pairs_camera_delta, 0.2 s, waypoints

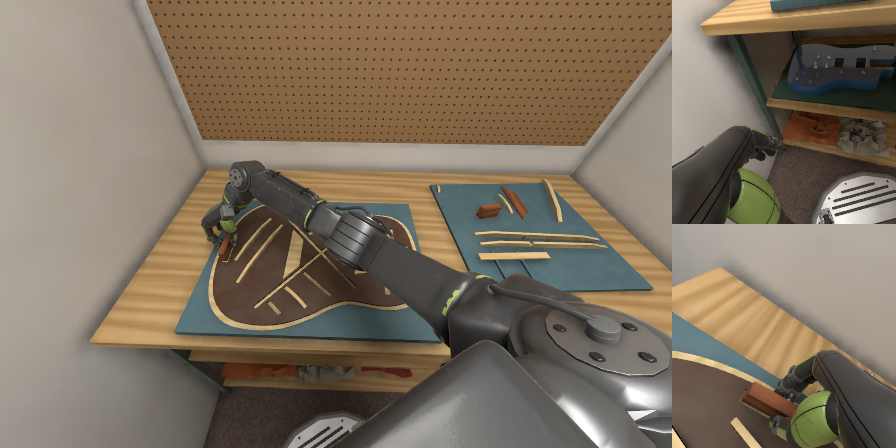R -295 52 681, 3 77 64, -100 0 5, 12, tips 15 34 125, 23 60 126, 7 61 125, -10 42 57, -22 41 52. L -254 516 420, 37 57 74, 59 47 -66, 96, tips 15 12 123, 21 -106 124, 4 -106 125, -13 -107 122, -28 -104 102. Base. Head -29 46. Camera 1433, 0 -70 -72

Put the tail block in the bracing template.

R: position x=+1 y=+0 z=-2 rotation rx=-0.5 ry=-0.7 rz=+2.8 grip=-12 thumb thumb_x=+0 thumb_y=+9 thumb_z=-3 index index_x=-1 index_y=-4 index_z=-1 middle middle_x=+0 middle_y=-4 middle_z=-1 ring ring_x=+0 ring_y=+0 ring_z=+0 little little_x=+0 little_y=+0 little_z=+0 | L: position x=+0 y=+0 z=+0 thumb thumb_x=+0 thumb_y=+0 thumb_z=+0 | base forward=+0 left=+0 turn_left=+0.0 | head pan=+0.1 tilt=+0.0
